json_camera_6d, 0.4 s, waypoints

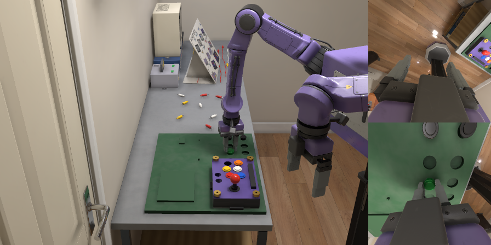R 192 106 1731, 3 87 49, 99 -10 11, 29. L 281 128 966, 2 87 49, -32 -46 83, 94. Base. Camera 982, -2 -87 -49
{"right": {"position": [0.192, 0.106, 1.731], "rotation": [-0.143, -0.483, 0.864, 0.989, -0.096, 0.111], "gripper": 0.029}, "left": {"position": [0.281, 0.128, 0.966], "rotation": [-0.948, 0.175, -0.265, -0.317, -0.458, 0.831], "gripper": 0.094}, "base": [0.000, 0.000, 0.000]}

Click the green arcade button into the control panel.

{"right": {"position": [0.192, 0.107, 1.731], "rotation": [-0.143, -0.483, 0.864, 0.989, -0.097, 0.110], "gripper": 0.000}, "left": {"position": [0.281, 0.129, 0.966], "rotation": [-0.948, 0.175, -0.265, -0.317, -0.457, 0.831], "gripper": 0.094}, "base": [0.000, 0.000, 0.000]}
